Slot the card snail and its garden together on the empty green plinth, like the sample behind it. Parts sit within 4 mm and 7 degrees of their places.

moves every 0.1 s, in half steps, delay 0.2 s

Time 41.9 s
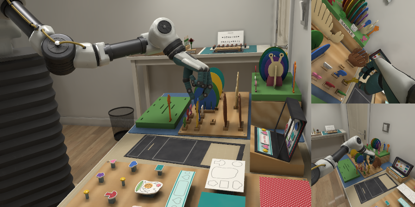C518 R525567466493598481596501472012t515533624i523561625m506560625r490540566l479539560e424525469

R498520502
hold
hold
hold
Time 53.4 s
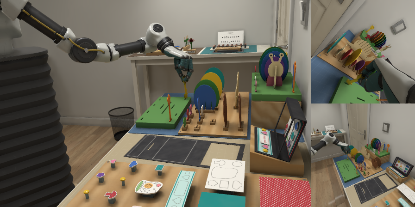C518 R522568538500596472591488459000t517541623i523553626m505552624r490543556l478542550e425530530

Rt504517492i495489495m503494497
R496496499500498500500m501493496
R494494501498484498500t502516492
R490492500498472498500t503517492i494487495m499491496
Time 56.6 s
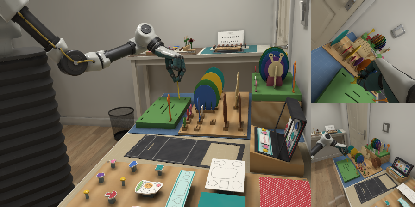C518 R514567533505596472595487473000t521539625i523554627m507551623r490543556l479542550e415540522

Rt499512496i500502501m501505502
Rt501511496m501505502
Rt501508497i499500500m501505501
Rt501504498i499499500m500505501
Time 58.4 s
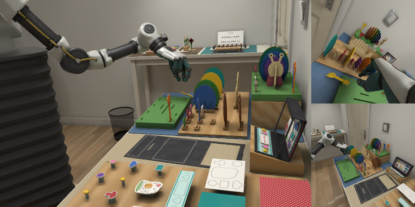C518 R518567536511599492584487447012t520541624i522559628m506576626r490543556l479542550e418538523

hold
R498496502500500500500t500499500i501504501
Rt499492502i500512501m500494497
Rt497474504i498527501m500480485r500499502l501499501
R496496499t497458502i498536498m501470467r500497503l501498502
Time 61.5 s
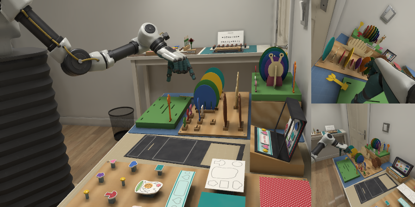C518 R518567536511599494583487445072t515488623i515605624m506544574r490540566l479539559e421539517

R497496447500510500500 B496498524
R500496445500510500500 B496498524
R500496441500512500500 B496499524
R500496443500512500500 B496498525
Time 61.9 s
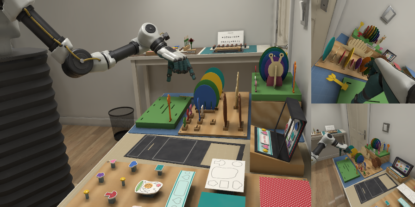C518 R518567536511599494583487445072t515488623i515605624m506544574r490540566l479539559e423540513

R500496443500512500500 B496498525
R498496441500512500500 B496498526
R499496439500512500500 B496498525
R500496443500510500500 B496498525
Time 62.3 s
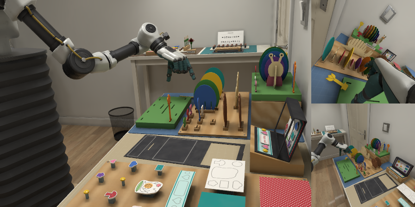C518 R518567536511599494582487444072t515488623i515605624m506544574r490540566l479539559e425539509

R500496443500510500500 B497498525
R500496445500510500500 B497498525
R500496445500510500500 B496498524
R499496447498510500500 B496498523
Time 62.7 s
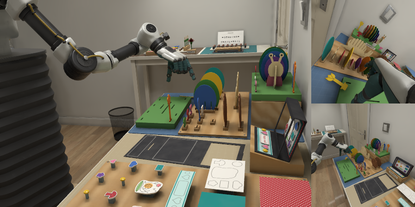C518 R518567536512599494582487445072t515488623i515605624m506544574r490540566l479539559e429538503

R499496447498510500500 B497498522
R499496451500510500500 B497498522
R500498453500510500500 B497499521
R500498455500508500500 B497499519
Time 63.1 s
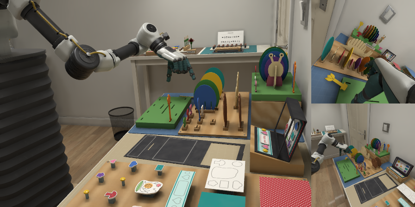C518 R518567535512599494582487445072t515488623i515605624m506544574r490540566l479539559e432536498

R499496459500508500500 B497499518
R499494461500508500500 B497498517
R500496465500508500500 B498498516
R500496467500506500500 B498499514
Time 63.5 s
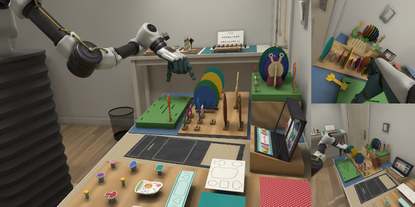C518 R518567535512599494582487444072t515488623i515605624m506544574r490540566l479539559e435532494

R501498474500506500500 B498499512
R498496477 B498499510
R497496481500504500500 B499499509
R499496484 B499500507
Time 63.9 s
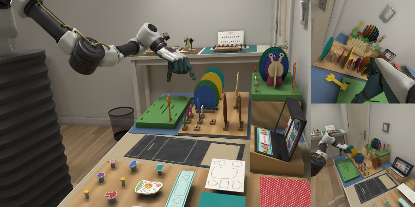C518 R518567535512599494582487444072t515488623i515605624m506544574r490540566l479539559e439529490

R500498488 B499500505
R499498494 B499500504
R498496498500502500500
hold
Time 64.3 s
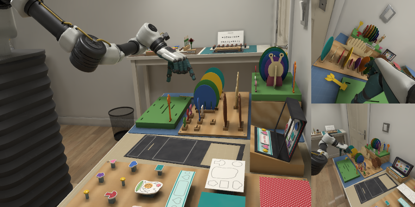C518 R518567535512599494582487445072t515488623i515605624m506544574r490540566l479539559e440527489

hold
hold
R498500510500502500500t500509501i500486501
R499506518498504500500t500511502i500483500
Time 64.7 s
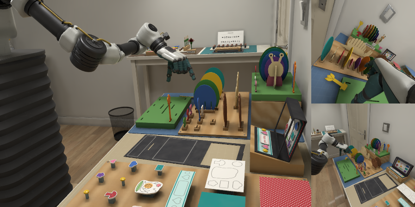C518 R518567535511599494582487444072t515488623i515605624m506544574r490540566l479539559e440527489

R500510524498506500500t500513500i500486495
R499510526498506500500t500510496i501486482
R502508525498506500500t500510491i501489485
R500508524498506500500t501512483i501490490
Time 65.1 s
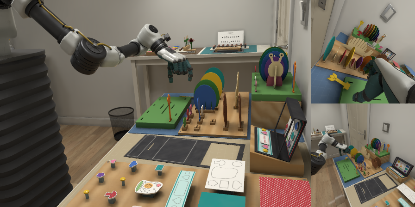C518 R518569539511599493580487441045t515503624i516583618m506544574r490540566l479539559e438532497

R500508522498506500500t501510486i501490498
R500510524498506498500t501511491
R500510522498506498500t501510497i501495500
R500510524498506500500t501511499i500496500
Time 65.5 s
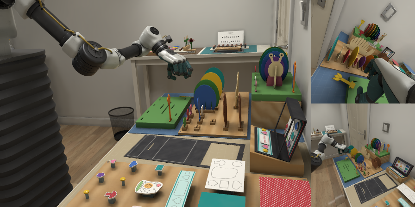C518 R519571543511599491578486438024t516517607i517569608m506544574r490540566l479539559e436535506

R500510522500506500500t499501499i500496498m500500499
R502512521500504500500t500499500i500498500m501500500
R503518515498504500500t500501500m500500501
R504518511m500500501
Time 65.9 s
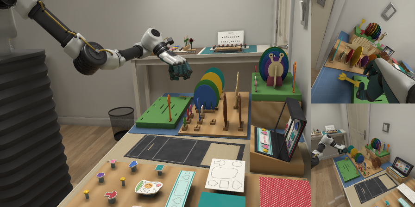C518 R519574548511599490575486436016t517524606i518565607m506543574r490540566l479539559e435536514

R505520507t500503500
R506520503500502498500t500505498i501494497m500500498r500500499l500500499
R506520499t500502500i500500499m500500499r499500500l500500501
R505520497i500501501m500500501l500500501
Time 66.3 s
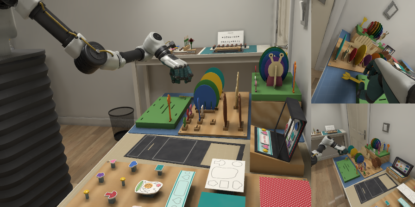C518 R521579549511599489574485435011t517528606i518564607m506543574r490540566l479539559e434536519

R507520497m500500501r500500501
R507520497
R507518497
R505516497
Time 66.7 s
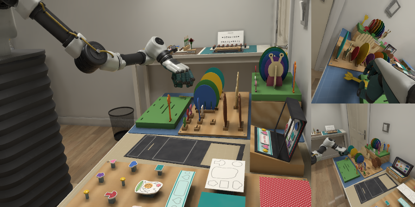C518 R522583549511599489574485434011t517529606i518565608m506543574r490540566l478539560e434536521

R502510498500500500500
R500504500
hold
hold
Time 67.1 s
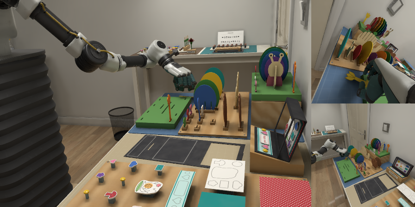C518 R523586549511599489574485434011t517529606i518565608m506543574r490540566l478539560e434535522

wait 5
R498498498
R501502496
R501506496
R503506496
R500508498
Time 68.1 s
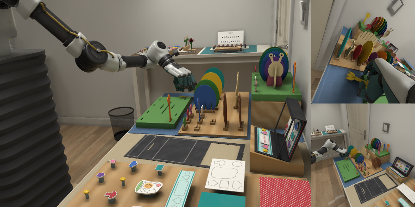C518 R524587548511599489574485434011t517529606i518565608m506543574r490540566l478539560e434535523

R500506498
R500506498
R500506498
R498508500
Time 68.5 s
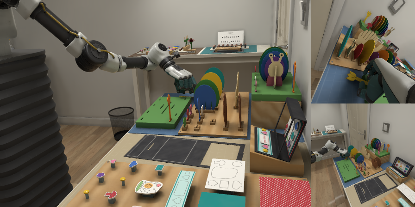C518 R524589548511599489574485434011t517529606i518565608m506543574r490540566l478539560e434535523

R496506499
R496506499
R498506500
R498508500
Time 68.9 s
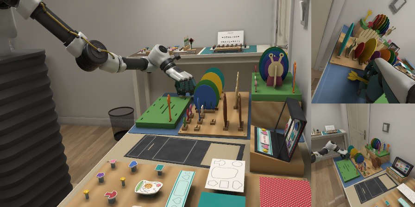C518 R525591548511599489574485434011t517529606i518565608m506543574r490540566l478539560e434535524

R498506500
R496504499
hold
hold
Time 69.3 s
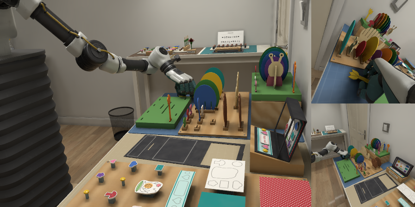C518 R525593548511599489574485434011t517529606i518565608m506543574r490540566l478539560e434535525

hold
Rt501505500i501495500
hold
Ri500494499
Rt500502500i500494500
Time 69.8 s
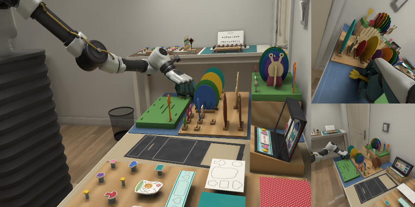C518 R525594548511599489574485434005t518532606i518562608m506543574r490540566l478539560e434535525

Ri500495500
Rt500502500i501495500
Rt500499500i500499499
Rt500501499i500497498m500500498r500500498l501500498
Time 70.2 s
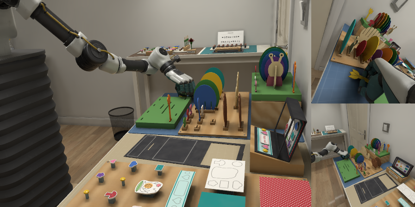C518 R525594548511599489574485434001t518534607i519556609m506543574r490540566l478539560e434535525

Rt500502498m500500497r500500497l501500497
Rt501504498i501496498m500500497r500500497
Rm500500497r500500497l501500497
Rm500500497r500500497
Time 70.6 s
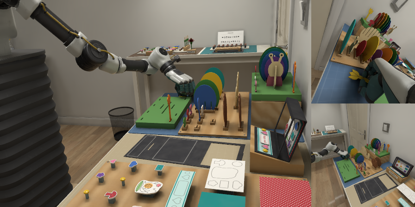C518 R525594548511599489574485434000t518534606i519555608m506543571r490540564l479539557e434535525

Rt500503499m500500497r500500497l500500498
Rt500502499i500497499m500500497l500501498
Ri500498500m500501498r500501499
hold
Rm500500501r500502500
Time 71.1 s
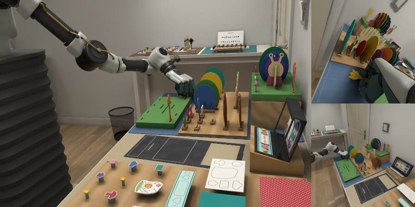C518 R525594548511599489574485434000t518535606i519555608m507544567r490540560l479540554e434535525

Rl500500501
hold
hold
R498494500
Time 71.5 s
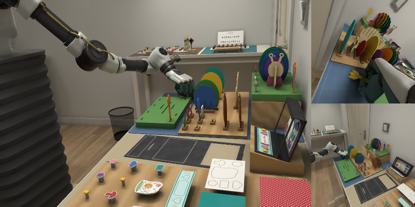C518 R525594548511599489574485434000t518535606i519555608m507544568r490542560l479540554e434535525

R498490500
R496484499
R494480499
R494478499t500502500i501497498
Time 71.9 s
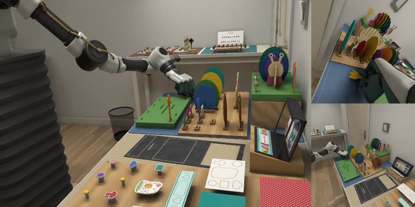C518 R525593548511599489574485434000t518535605i519555608m507544568r490542560l479540555e434535525

R496478501
R496484501
R496488501i500496498
hold
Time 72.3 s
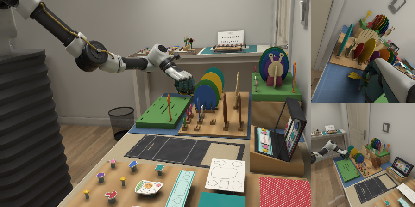C518 R524590548511599489574485434000t518536606i519555608m507544568r490542560l479540555e434535523

hold
hold
hold
hold
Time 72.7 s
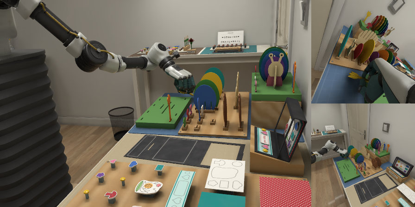C518 R524589548511599489574485434000t518535606i519555609m507544568r490542560l479540555e434535523

R486494512
R475492526
R467492537502496500500
R467492537502490500500i501496497
R473494526504478501500
R479498515508468501500m500500499l500500499
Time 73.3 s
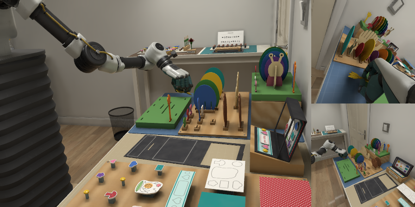C518 R520588553511599490575485435000t518535606i519555609m507544568r490542560l479540555e431537524

R485498505510462502500r499500499
R487498506510462502500i501495497
R487498506508462501500
R486498508508460501500m500500499r500500499
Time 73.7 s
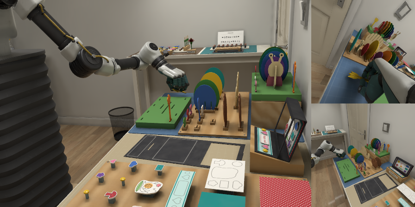C518 R516588556511599497587489452000t518535606i519555609m507544567r490542560l478540554e429540514

R486498508508460501500
R486498508510462502500l500501499
R486498508509462504500t500503500
R486500508509462504500m500501499
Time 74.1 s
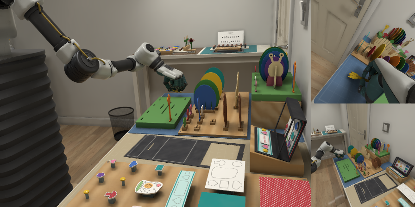C518 R514589558510599504597491475000t518535606i519554608m507544566r490542559l478540554e428540502

R488498508508462501500r500501499
R486500508508462501500
R486498508508462501500t500503499
R489498506510462502500l501500499
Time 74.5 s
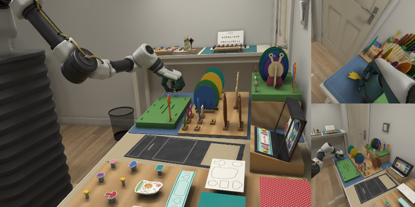C518 R512589560506599512600494500000t518535606i519554609m507545565r490542558l478541553e430537492

R489498506510462502500
R488498508510460502500m500500499
R488500510508460501500
R488500508508462501500
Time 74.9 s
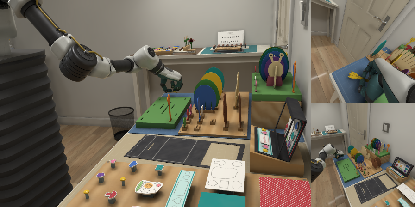C518 R510589561501598519596494526000t518535606i519554609m507545565r490543558l479541552e432532484

R488500508508462503500
R488500508508462503500
R490500510508462501500
R488500508508462501500
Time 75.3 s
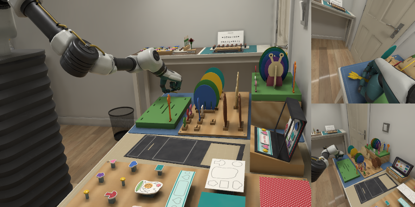C518 R507590563494597524587493549000t518535606i519554609m507545564r490543558l479541552e436528481

R490498510510460502500
R488498510508462503500
R484500511508464501500
R476506512506468501500
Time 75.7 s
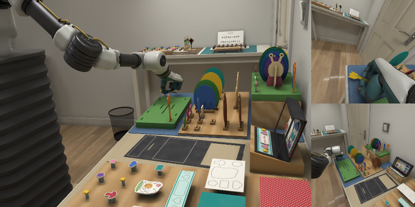C518 R506591565486595527571491569000t518535606i519554609m507545564r490543558l479541552e440524481

R469508513506478501500
R465510512
R472508509
R483504505
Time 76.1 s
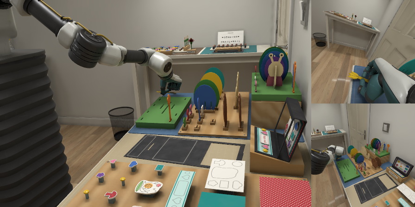C518 R501592567481594528558488581000t518535606i519554609m507545564r490543558l479541552e441524483

hold
hold
hold
hold
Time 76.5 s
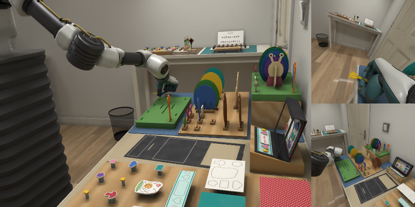C518 R499594568480594528558488581000t518535606i519554609m507545564r490543558l479541552e440525482

hold
hold
hold
R497496504
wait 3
R498498500
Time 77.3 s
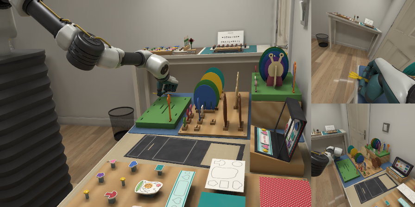C518 R499593568480594528558488581000t518535606i519554609m507545564r490543558l479541552e440525483

R500502500
R500504500
R500504500
R500504500
R498502502
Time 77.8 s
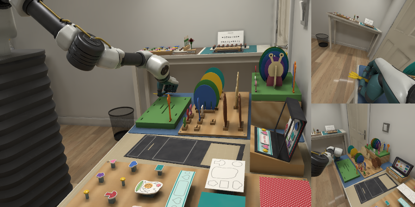C518 R499594568480594528558488581000t518535606i519554609m507545564r490543558l479541552e439525483

R498502502
R498502502
R498502500
hold
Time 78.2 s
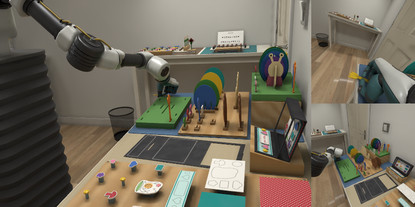C518 R499596568480594528558488581000t518535606i519554609m507545564r490543558l479541552e439526484

hold
R498498502
hold
hold
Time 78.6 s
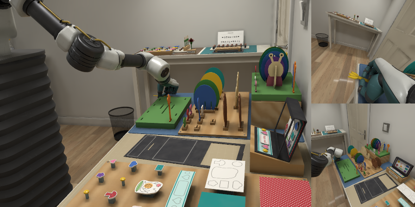C518 R499596568480594528558488581000t518535606i519554608m507545564r490543558l479541552e439526484

Rt500501500i501497498
Rt500499500i500499500
Rt500498500i500502500
Rt500495501i499505500
Rt499489500i498514499m500499503r500500502l500499502
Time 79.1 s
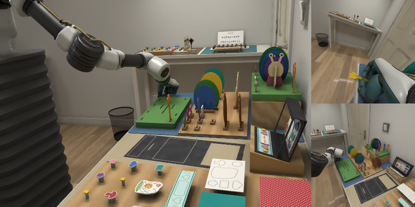C518 R499596568480594528558488581000t518534606i519555609m507545564r490543558l479541552e439526484

Rm500499505
Rt498488502i499507500m500499507r500497504l500499505
Rt498491501i500501500m500500506r500498504
R496498499r500501503
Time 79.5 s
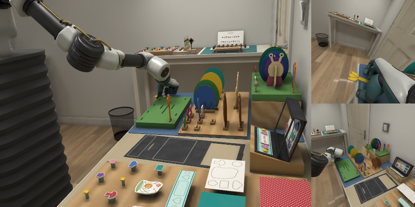C518 R499596568480594528558488581016t518525606i517568608m507543569r490541560l478540555e439526485

Rm500500502r500501503l500500502
Rt499497500m500500502r500500502
Rt499498500
Rt500499500r500499501l501500501
Rt499500500
